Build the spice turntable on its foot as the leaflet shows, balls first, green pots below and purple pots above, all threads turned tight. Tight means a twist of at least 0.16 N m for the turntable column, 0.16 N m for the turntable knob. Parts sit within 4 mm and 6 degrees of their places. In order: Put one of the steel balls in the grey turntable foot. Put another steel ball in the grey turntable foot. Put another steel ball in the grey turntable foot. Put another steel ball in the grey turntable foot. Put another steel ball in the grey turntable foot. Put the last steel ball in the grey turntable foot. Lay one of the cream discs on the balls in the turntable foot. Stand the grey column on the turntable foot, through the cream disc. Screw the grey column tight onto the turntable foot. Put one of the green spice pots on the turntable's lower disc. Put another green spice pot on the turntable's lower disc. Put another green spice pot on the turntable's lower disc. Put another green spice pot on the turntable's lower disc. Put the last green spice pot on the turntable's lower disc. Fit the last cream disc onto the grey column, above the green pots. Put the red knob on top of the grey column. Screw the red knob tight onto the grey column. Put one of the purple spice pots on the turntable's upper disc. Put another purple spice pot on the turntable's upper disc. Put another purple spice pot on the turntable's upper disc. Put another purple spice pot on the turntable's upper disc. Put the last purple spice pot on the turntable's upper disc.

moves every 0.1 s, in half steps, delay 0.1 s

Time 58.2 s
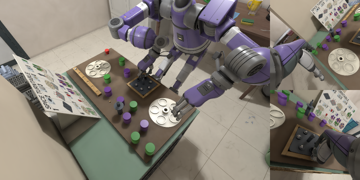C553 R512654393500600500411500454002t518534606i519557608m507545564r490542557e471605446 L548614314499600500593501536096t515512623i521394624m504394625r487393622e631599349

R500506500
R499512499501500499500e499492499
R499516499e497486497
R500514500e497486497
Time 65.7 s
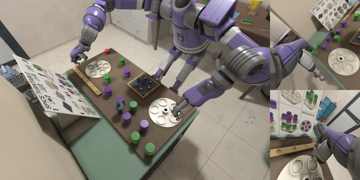C553 R414644412499600500400499499002t518535606i519558608m507544564r490542557e456582485 L548614314499600500593501536096t515512623i521394624m504394625r487393622e631599349

R586500479501478499500e500494503
R587500477500478500500e501490496
R586500478500480500500e501492493
R586500478500478497500e501496490
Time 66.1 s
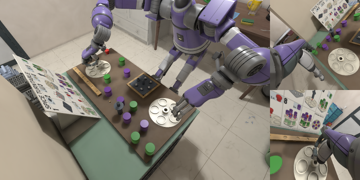C553 R433644407499600500401499483002t518535606i519558608m507544564r490542557e456580486 L548614314500600500593500536096t515512623i521394624m504394625r487393622e631599349

R586502479500478497500e502494483
R586500479501478499500
R583500479501478499500
R586502478501478499500
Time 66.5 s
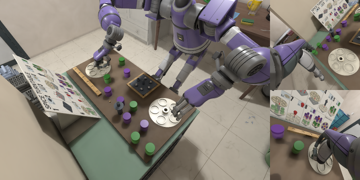C553 R451643403499600500405500468002t518535606i519558608m507544564r490542557e456579483 L548614314499600500593501536096t515512623i521394624m504394625r487393622e631599350

R587500477500478500500
R586500479500478500500e506496464
R586500478500478497500e509492461
R586500478500480497500e511494456
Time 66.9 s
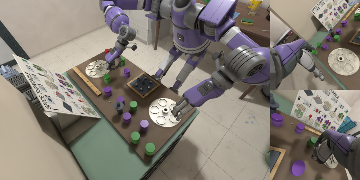C553 R469644398499600500412500453002t518535606i519558608m507544564r490542557e457579476 L548614314500600500593500536096t515512623i521394624m504394625r487393622e631599349

R584500477500482500500e512494451
R586506478500482500500
R584510480501482499500
R574524482501482499500
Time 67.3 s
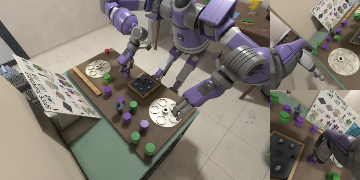C553 R487644394500600500419500441002t518535606i519558608m507544564r490542557e460578465 L548614314500600500593500536096t515512623i521394624m504394625r487393622e631599349

R560536485499486499500i500496497
R541542489499490499500e513524468
R520538494e508518480
R507524498
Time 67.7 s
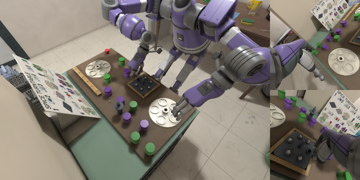C553 R500650390500600501426501433002t518535606i518558608m507544564r490542557e464583456 L548614314500600500593500536096t515512623i521394624m504394625r487393622e631599349

hold
hold
hold
R500508500
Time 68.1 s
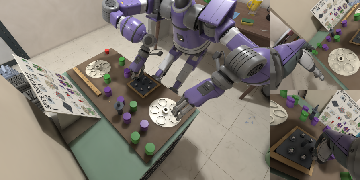C553 R501653390500600500426501433002t518535606i518558607m507544564r490542557e464584454 L548614314499600500593501536096t515512623i521394624m504394625r487393622e631599349

R497516500
R497518500
R500514500499500501500
R500510500
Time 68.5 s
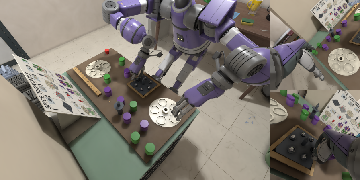C553 R501656390500600500426501433001t518535606i518558607m507544564r490542557e464586454 L548614314499600500593500536096t515512623i521394624m504394625r487393622e631599349

R500506500t500503499i500497499
Rt500501500i500499500
Rt500499500i500501500
Rt500498500
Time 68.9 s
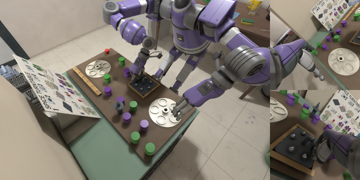C553 R501657390500600500426500433002t518535606i518558607m507544564r490542557e464587454 L548614314499600500593501536096t515512623i521394624m504394625r487393622e631599349

Rt500497501i500502500
Rt500497500i499503500
Rt500496500i499504500
Rt500497501
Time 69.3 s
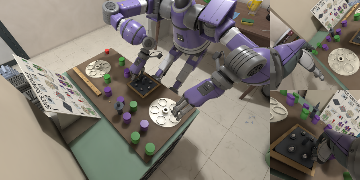C553 R501657390500600500426500433004t518533606i518560607m507544564r490542557e464587454 L548614314499600500593500536096t515512623i521394624m504394625r487393622e631599349

Rt500498500
R500500500500502500500
hold
Rt500501500m500499503r500499503
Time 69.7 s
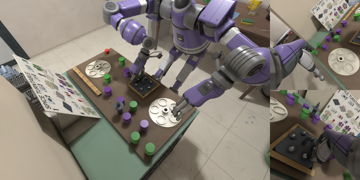C553 R501657390500600500426500433009t518530606i518563607m507544564r490542557e464587454 L548614314499600500593500536096t515512623i521394624m504394625r487393622e631599349

Rt500501500m500499506r500499505
Rm500499507r500498506 Li501500500r500507501
Rm500500505r500499505 Li502500500m501500500r500533498
Lm502500500r502562474
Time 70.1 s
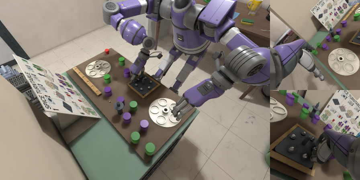C553 R501657390500600500426500433008t518530606i518563607m507543570r490541562e464587454 L548614314499600500593500536096t515512623i521394624m504394625r488394622e631599349

Li502500500r502556453
Lr504531450
Lr502508472
hold
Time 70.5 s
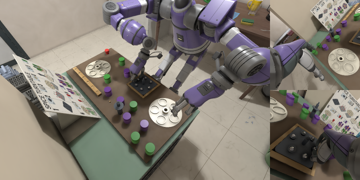C553 R501657390500600500426500433008t518530606i518563607m507543572r490541564e464587454 L548614314499600500593501536096t515512623i524395624m506394625r490459579e631599349

Lr500500495
R500490500 L497508506500504500500t500495501i500508501m500505500
R500466500500498500500 L492524514500510500500t500490501i500514501m500511500
R499438501500496500500m499500501r500500501e498456514 L485540525500516500500t500489501i500514501m500512500
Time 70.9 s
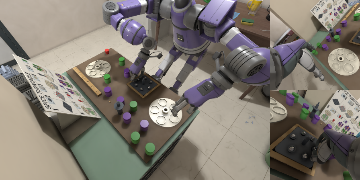C553 R501657390500600500426500433008t518530606i518563607m507543572r490541564e464587454 L547615315499600500594501535096t515511623i524397625m506395625r490460567e631600349

R496416502500494500500m499500502e497440521 L480554533500524500500t500487500i500511500m500512500e506508505
R493402504500490500500t499495500i499505500e494438530 L477562539500530500500t500488500i500511500m500512500e503512503
R488396510503488500500t499490501i499511500r500500501e493442543 L477568542501534499500t500487500i500511500m500512500e496528502
R479388513500488500500t498485502i498515502e491438557 L476562540500534500500t500487500i500511500m500512500
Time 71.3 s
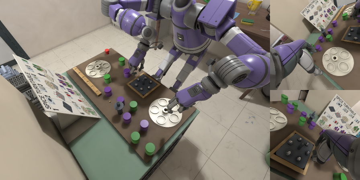C553 R500641391500600500429500430009t518530606i518564607m506543574r490541565e463576459 L544626321500600500598500519069t515496624i524414626m506410625r490460566e632601350

R470398521501488499500e491448565 L476562540500534500500t500489500i500505500m500511500
R456414530501488499500t499493501i499506501 L477560539500532500500t500497500i500505500m500505500
R436436542500488500500 L481554535500526500500t500498500i500502500m500504500
R420460554500486500500 L483548530500522500500
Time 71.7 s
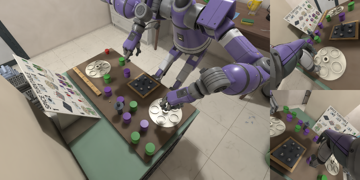C553 R494619395500600500435500424031t516515608i516579609m506543574r490541566e461565473 L539639330500600500600500494045t515483624i524423626m506424625r490460566e630607351

R410482561500486500500 L485540525500518500500t500491499i500505499m500505499r500500498
R409498563500486500500e494530615 L489528517500512500500t499500500i500501500m501500500r500500499
R410502561501486501500e503528609 L496512507t500499500r499500500
R409500563501488501500e509530602 Li500498500r500500501
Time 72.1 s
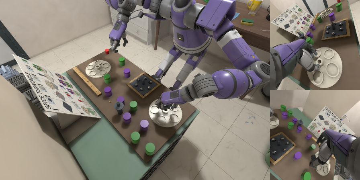C553 R476614407500600500444500417032t516515608i516579609m506543574r490541566e458570497 L536647335500600500598500481037t515479624i524428625m506427625r490460565e627612351

R409500563500488500500e515532593 L500500500
R410500561500488500500 Li500499500
R410500561500488500500
R419502555501490501500
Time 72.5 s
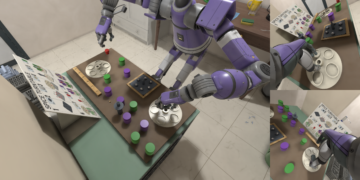C553 R456614421500600500452500413032t516515608i516579609m506543574r490541566e460576517 L535648335500600500598500480040t515481624i524426625m507425625r490460566e627612351

R428500548501492501500
R443500537
R456500530500498500500
R474500519
